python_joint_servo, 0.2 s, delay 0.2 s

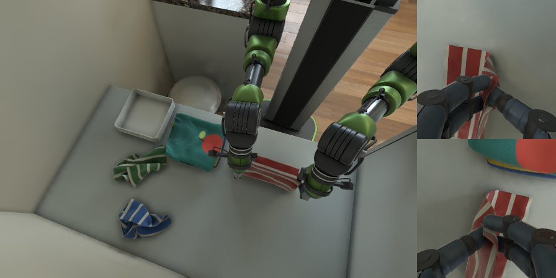R joints -9 2 103 8 -71 166, 514 -139 136, -8 -3 -100, -92 -39 9, 0, tips 0 -3 141, 12 5 144, -12 6 145. L joints -24 2 103 -19 -76 -147, 492 68 141, -9 -1 -100, 98 15 -9, 0, tips 0 6 146, 12 -4 146, -12 -3 147. Torso joints 768. Base. Camera 709 -109 831, -32 -20 -93, -43 90 -5
right.servo_j([-0.159, 0.031, 1.794, 0.148, -1.231, 2.891])
right.gripper.move(0.000)
right.move_thumb(0.000, -0.003, 0.141)
right.move_index(0.012, 0.005, 0.144)
right.move_middle(-0.012, 0.006, 0.145)
left.servo_j([-0.420, 0.043, 1.794, -0.328, -1.320, -2.569])
left.gripper.move(0.000)
left.move_thumb(0.000, 0.006, 0.146)
left.move_index(0.012, -0.004, 0.146)
left.move_middle(-0.012, -0.003, 0.147)
torso.move(0.768)
base.move(0.000, 0.000, 0.000)

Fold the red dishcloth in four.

right.servo_j([-0.159, 0.127, 1.590, 0.147, -1.132, 2.885])
right.move_thumb(0.000, 0.015, 0.130)
right.move_index(0.012, -0.011, 0.135)
right.move_middle(-0.012, -0.011, 0.136)
left.servo_j([-0.374, 0.122, 1.611, -0.312, -1.212, -2.581])
left.move_thumb(0.000, -0.025, 0.125)
left.move_index(0.012, 0.020, 0.134)
left.move_middle(-0.012, 0.020, 0.134)
